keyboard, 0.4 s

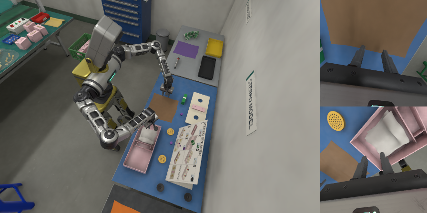R 14 1019 473, 7 99 7, -73 10 -67, 32. L 141 1095 818, 0 100 0, -94 0 34, 43. Base. Camera 1932, 7 84 53, 100 -8 0

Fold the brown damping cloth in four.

R> d18 f16 w41 k1 e16 j1 z5 L> d1 f10 s3
